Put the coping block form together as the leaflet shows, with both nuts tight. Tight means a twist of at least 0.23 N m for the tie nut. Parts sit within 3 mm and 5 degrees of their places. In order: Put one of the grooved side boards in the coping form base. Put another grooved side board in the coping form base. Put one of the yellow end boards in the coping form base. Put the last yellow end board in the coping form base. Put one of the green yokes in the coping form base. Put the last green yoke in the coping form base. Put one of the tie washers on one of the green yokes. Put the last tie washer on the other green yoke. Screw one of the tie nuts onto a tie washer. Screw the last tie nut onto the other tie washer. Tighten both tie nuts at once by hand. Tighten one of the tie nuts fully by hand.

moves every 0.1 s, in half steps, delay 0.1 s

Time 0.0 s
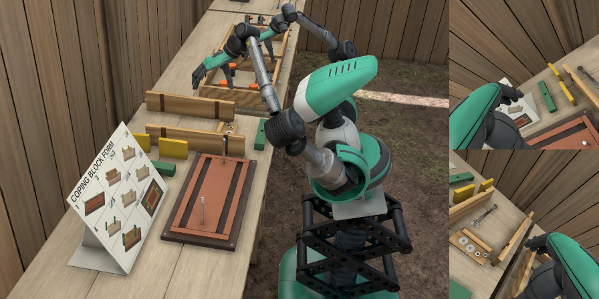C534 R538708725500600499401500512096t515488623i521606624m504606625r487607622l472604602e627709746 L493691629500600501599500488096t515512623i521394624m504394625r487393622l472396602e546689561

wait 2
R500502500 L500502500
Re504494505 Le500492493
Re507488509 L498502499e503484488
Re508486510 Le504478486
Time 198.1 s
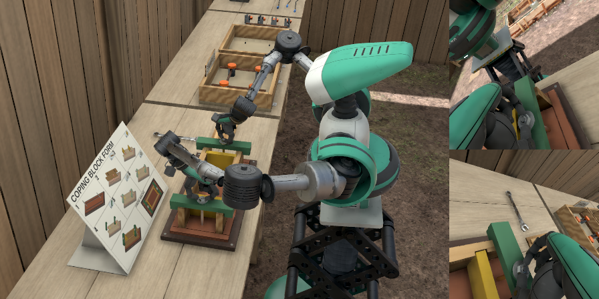C534 R503751638500600500443500582008t518530606i518561609m507545562r490543556l478542550e559678685 L487753554500600499400500492010t517471606i518438609m507455563r490458556l478458551e514692496

R500498500499392502500t500494501i499508499m500499505r500499504l501498502 L497498501502392501500t500505501i499493499m500501505r500502503l500501501
R500498500499394502500t499497500m500498507l501498506 L497498501502392501500t500502501i499493499m500502507r500502506l501502505e549500422
R498498499499398502500t499500500i499504499m500499509r500498507l501498504e588542544 L498500499501394498500m500502507r500502506l500502504
R498498499499402502500m500500506r500500504 L499498497501400498500i500499500m500500506r500500503l501501506
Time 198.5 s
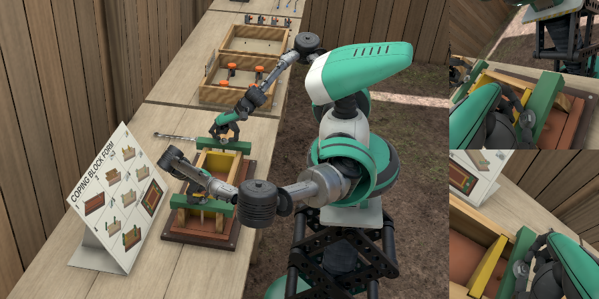C534 R503751638500600501400500508016t517525606i517569608m507543569r490541560l478540555e583687700 L486753554500600499443499418016t517475607i517430608m507457569r490460561l478460554e525692477

R497498501499408502500t500501500i500499500m500501505r500500504l501499504 L501498498502406501500i500501500m500500505r500500502
R497502501498414499500r500500502 L501502498502412501500i500502500r500500502l501500504
R497500501498416499500r500500502 L498500499502416501500r500501503l500500502
R497500501499418502500r500500502l500500502 L498500499500416500500r500500502
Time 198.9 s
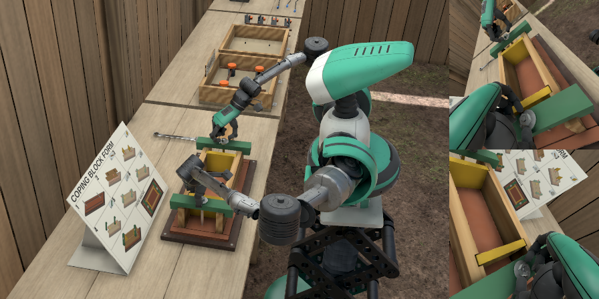C534 R503751638500600501412501452015t517526606i517568608m507544574r490541564l479539558e589690702 L486753553500600499498499400016t517475607i517432608m507457574r490460563l479461558e534693467

R497500501499418502500r500499502 L501500498500416500500r500500502l500500501e538492476
R498500499500418500500 L501498498499418502500
R498500499500418500500 L501498498499418502500e515510486
R499498497500418500500e443496482 L499500497501416503500e501522494
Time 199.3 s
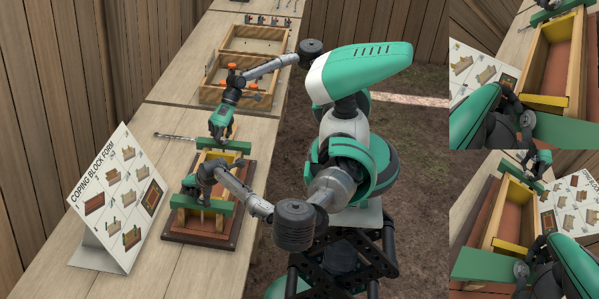C534 R503751638499600501463501407015t517526606i517568608m507544574r490540566l479539560e582693701 L487752553501600499562499421015t517474607i517432608m507457574r490460566l478461560e543693461

R499500497500412500500 L499502497501410503500
R499500497500404500500 L499498497499404502500
R502504497501398498500e416502457 L501498498499398502500
R502500497501396498500 L500498500499394502500
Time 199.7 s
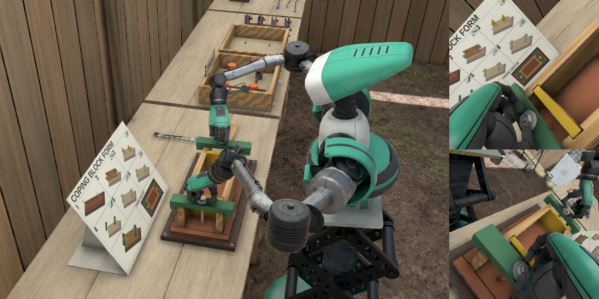C534 R503751637499600501531501405015t517526606i517568608m507544574r490540566l479539560e566693694 L487753553501600500598499479015t517474607i517432608m507457574r490460566l478461560e536692466

R501500498500394500500e420492443 L503498499499392502500
R501502498500392500500 L504500500499392502500
R503500499503392499500 L504498500499392502500
R503500499503394499500e450494447 L503500502498392499500e446480598
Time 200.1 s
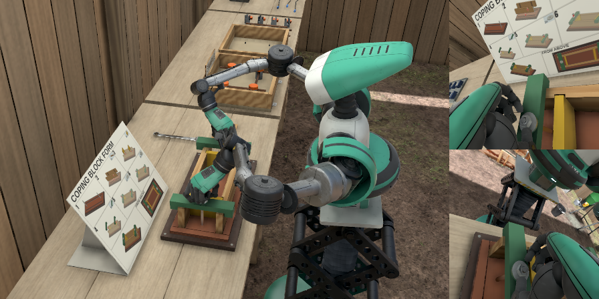C534 R503751637499600499585500447015t517526606i517568608m507544574r490540566l479539560e554692685 L488753553500600501589500547015t517474607i517432608m507457574r490460566l478461560e525688479

R502500501503414499500 L503500502498412499500e466460584
R502500501502454501500 L503496502496454500500
R502500501502486501500
hold
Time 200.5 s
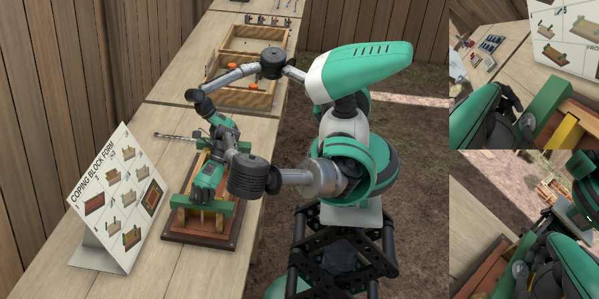C534 R503751637500600500600500494015t517526606i517568608m507544574r490540566l479539560e547691677 L488753553500600500555500583015t517475607i517432608m507457574r490460566l478461560e517682494

R500498500
hold
Rt500502500i500498500 L500500500500498500500t500498500i500502500
R503500499500502500500t500505500i500495500 L501500498500492500500t501495500i501505500e500490507
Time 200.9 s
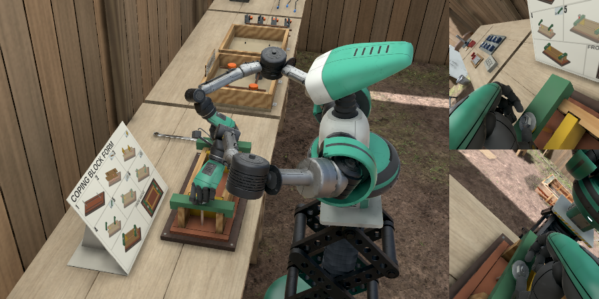C534 R503751637500600500600500494015t517526606i517568608m507544574r490540566l479539560e547691677 L488753553500600499555500583015t517474607i517432608m507457574r490460566l478461560e517682494

R504500500500504500500 L499500497502486501500e503478511
R503500499500506500500i500495500 Li501505500
R502498501500508500500t500497500i501495500 L498500499500502500500t500501500i500505500
R500500500500514500500i501495500 L498500499500512500500t500503499i500505500
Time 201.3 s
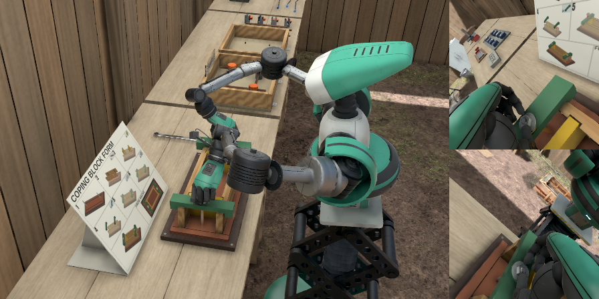C534 R504751637500600500600500491009t517529607i518563608m507544574r490540566l479539560e547691678 L488753553500600500550500587008t517470607i518438608m507457574r490460566l478461560e517679496

R500500500500522500500i500495500 L499498497500522500500i500505500
R498498499500536500500t500499500i500495500 L498498499500536500500i501505500
R498498499499550502500i500495500e520496521 L498500499500550500500i501505500
R498500499501574503500t500502499i500498498 L498502499499574497500i500501499
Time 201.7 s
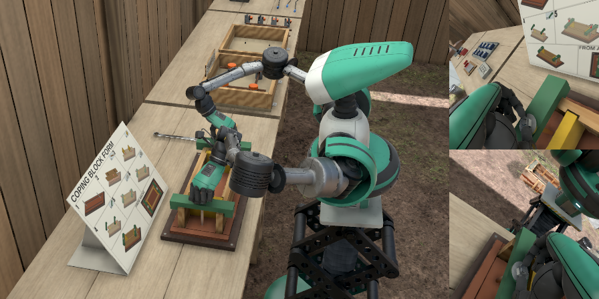C534 R504751637500600500595500470010t517526606i518558609m507544574r490540566l479539560e549692680 L487753552500600500567500574008t517473606i519443608m507457574r490460566l478461560e519679493

R497500501502596501500t501505498i501496496m500500498r500500498l500501498 L497500501499598497500t500497499i500502498m500500499l500500499
R496500502500608500500t501508497i502494495m500500497r500500497l501500497e566502556 L496500502501610498500t500494499i501505497m500500497r500500497l501500497
R496498502497610501500i502493496 L496502502500612500500t500492497i501507496
R498498503497608501500t500506498i501490496m500500497r500500497l501500497 L496500502500608500500m500500497r500500497
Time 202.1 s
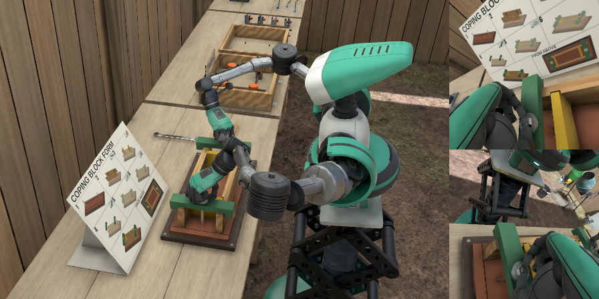C534 R503751637500600501544501410006t518530606i519559608m507544571r490540564l479539557e563692692 L487753553501600500600499501006t517471607i518443608m507457572r490460564l479461557e532685472

R499498502499602502500i501490495m500500497r500500497e582500547 L495502501501604498500m500500497r500500497l501500498
R499500502499594502500m500500497l500500498 L495504501501598498500m500500497l501500498e549528457
R499500502497588501500m500500497r500500497l500500498 L497504501501590498500m500500497r500500497l500500498
R501500503498584499500e562494521 L496504502501586498500m500500497r500500497l500500498e512510491
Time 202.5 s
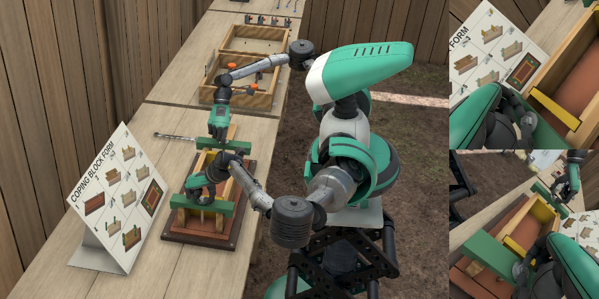C534 R502751637500600501482501402005t518531607i518559609m507544568r490540561l479539555e575692698 L487752553500600499580499440005t517470607i518442608m507457569r490460561l479461555e540690463

R501500503500580500500m500500497r500501497l500501498 L498502503504584498500
R502500501501580503500 L499502502504584498500m500500497r500499497l500499498e487496511
R502500501499580502500m500500497r500501498l500501498 L501502503501584498500
R504500500500580500500 L501500503501584498500
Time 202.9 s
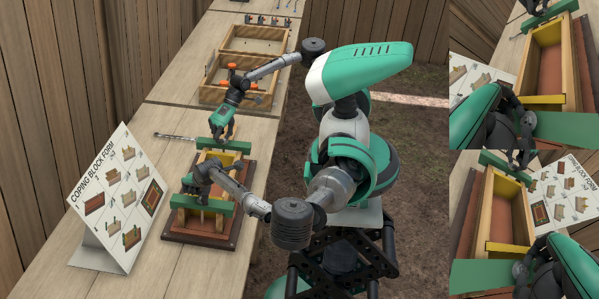C534 R502751638500600501429500430005t518532607i518559609m507544565r491541558l479540553e586691702 L486753554500600499531499405005t518469607i518442608m507457565r490460558l479460553e541691463

R504500500501582498500m500501498r499501498l500501499 L501500503502584497500m500499498r500499499l500499498
R504500500500586500500 L502500504502588497500
R504500500502590501500 L503498502501594498500e446498554
R504500500502596501500r500502499 L503498502501600498500m500499499r499499499
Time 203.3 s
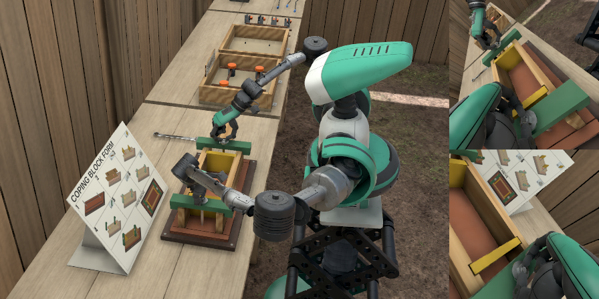C534 R502751639500600500401500484005t518532607i518559609m507545563r490542556l478541551e588690702 L486753554500600500468499405006t518469607i518441608m507456563r490459557l478459551e532692470

R504500500503604499500 L504498500501606498500e441494574
R504500500503608499500 L504498500501610498500
R504500500503610499500e400460437 L504498498498612499500e451498582
R503500499502610501500 L504500498498612499500
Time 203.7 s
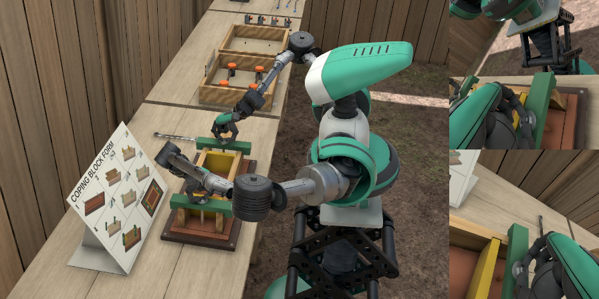C534 R503751639500600499425500566005t519532607i518559609m507545563r490543556l478541551e568681692 L487753554500600500406500466006t517469606i518441609m507455562r490458556l478459551e517691489

R503500499503610499500e413484431 L502500497498612499500e469494570
R503500499503594499500 L502500497499594497500
R501500498503552499500 L502498497498552499500
hold
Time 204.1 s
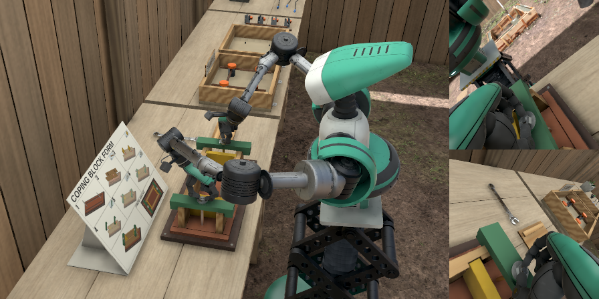C534 R504751638499600500478499598006t519532607i518559609m507545563r490543556l478541551e554679681 L488753554500600500404500530006t517469606i518441609m507455562r490458556l478459551e513691500

hold
R501500498500494500500t498503498i502491495 L498500499500492500500t500498498i501508496r500499500
R499500497500482500500t499501499i501496498 L496500500500480500500t500499499i501503499
R499500497500446500500t500499500i500501500 L496500500502450501500t500501500i500499500r500501500e510498476
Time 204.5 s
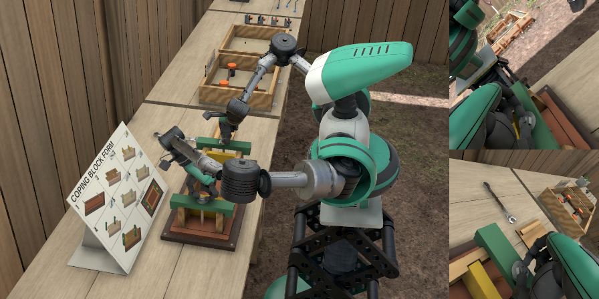C534 R504751638499600500476499597005t519532607i518559609m507545563r490543556l478541551e554679681 L488753554500600499404500527006t517469606i518441609m507455562r490458556l478459551e513691500

R498500499498412499500 L495500501502418501500r500501500
R498500499500396500500t500497501i499502500 L495500501502402501500t500503500i499498499
R500502500500392500500t500497500i500502499e592524565 L496502502502398501500t500503500i500499499e533502429
R501500498500390500500t500495500i500504499m500500501r500500501 L495500501502398501500t500505500i500496499m500500501
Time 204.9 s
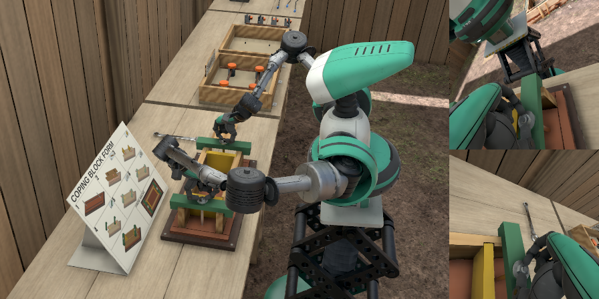C534 R503751638500600500423500564009t518530607i518562610m507545563r490543556l478541551e565680690 L487753554500600499404500470009t517470606i518438609m507455562r490459556l478459551e516692492

R501498498499392502500i499506498m500499505r500499502l500499504 L496498500503404499500t500503500i499494499m500501505r500501502l501502502
R498496499499398502500t499499500m500500506r500498506l500499503 L498496499503438499500t501500500m500501506r500501506l501502505
R498498499499404502500i500502499m500500506r500499504l501497504e563530524 L500498500i500498499m500500506r500501505l500501504
R497500501499410502500i500499500m500500506r500498506l501499504 Li500501500m499500506l500501503
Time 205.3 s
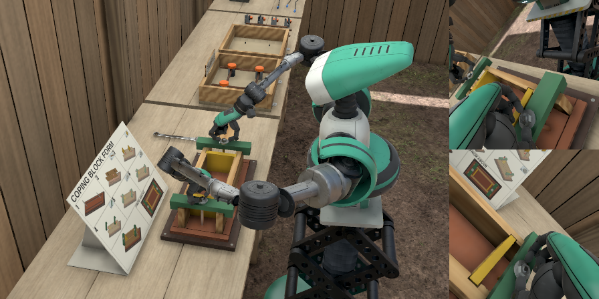C534 R503751638500600501401501483015t518527607i517568608m507544569r490541560l478540555e587689702 L487753554500600500434500425014t517473606i517432608m507456568r490460561l479461555e523692479

R496498502497414501500r500499505l501499504 Lm499500505r500500502l500499503
R497498501497416501500m500499504 Lm500501504r500500502
R497498498499416502500l500500502e484522500 Lm500500502r500500502l500499503e502500501
R498500499500416500500r500500501e465528496 Lm500500502r500500502
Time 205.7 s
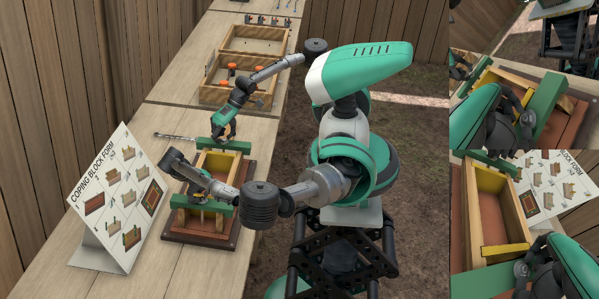C534 R503751638500600501425500434013t517527607i517567608m507544574r490540565l479539559e589692702 L486753554500600500434500425013t518472606i517433608m506456573r490460563l478460557e523692479

R500502500500410500500 Lm500500501r500500502e503490499
R499502497500400500500e432516480 Lr500500502l501501501
R498496496500394500500
R502504497499392497500 Lr500500501
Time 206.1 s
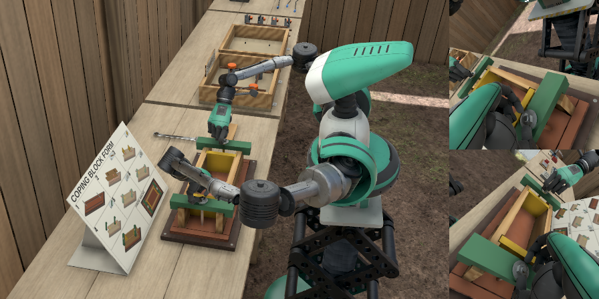C534 R503751638499600501486501401013t517527607i517567608m507543574r490540566l479539559e579695700 L486753554500600500434500425012t518472606i517433608m506456574r490460565l478460559e523691479

R499496497498420499500e433498467
R501498498500462500500
hold
hold
